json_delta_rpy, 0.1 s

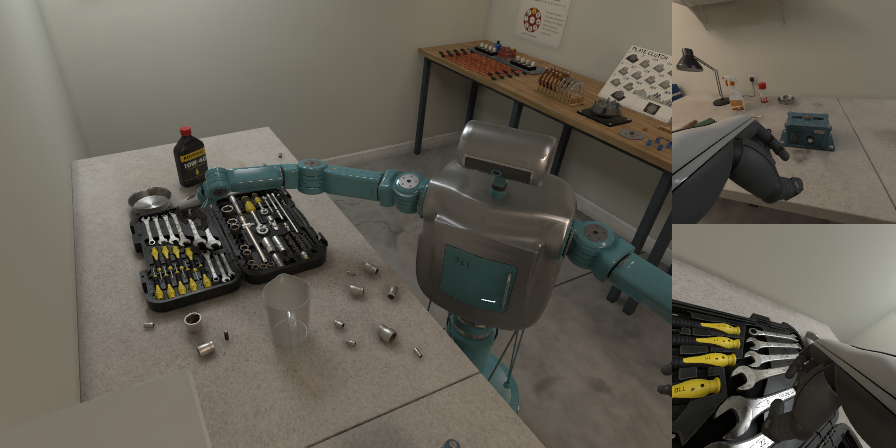R 382 -852 914, 1 -7 -100, 8 -99 7, 21, tips 17 22 107, 17 72 108, 6 44 74. L 520 394 1142, -6 -61 -79, -100 9 0, 17, tips 15 -24 124, 15 -70 126, 7 -43 74. Base. Camera 1235 168 1807, -71 -41 -57, -50 86 1

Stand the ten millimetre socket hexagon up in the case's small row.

{"left": {"grip": 0.17}, "base": {"forward": -5.4, "left": -7.7, "turn_left": 2.8}}
